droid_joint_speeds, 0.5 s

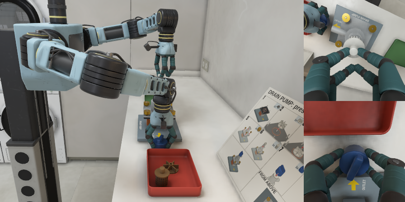R joints 85 44 -105 105 82 -73 -118, 448 -166 26, 0 0 -100, -100 -1 0, 37, tips 19 -27 130, 19 27 131, -19 27 130, -19 -27 131. L joints 101 15 -84 85 99 -100 2, 465 6 252, 0 0 -100, -35 94 0, 9, tips 18 11 130, 19 -14 131, -19 -5 128, -19 6 128. Torso joints 803. Base. Camera 377 -920 463, 4 94 -34, 100 -3 4

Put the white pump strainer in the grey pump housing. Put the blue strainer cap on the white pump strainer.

[0.00, 0.00, 0.00, 0.00, 0.00, 0.00, 0.00, 0.80, 0.000, 0.000, 0.000, 0.000, 0.000, 0.000, 0.000, 0.000, 0.000, 0.000, 0.000, 0.000, -0.01, -0.01, -0.01, -0.03, -0.01, 0.00, -0.02, 1.00, 0.000, 0.000, 0.002, 0.000, 0.002, -0.001, 0.000, 0.000, 0.000, 0.000, 0.000, 0.000, 0.000, 0.000, 0.000, 0.000]
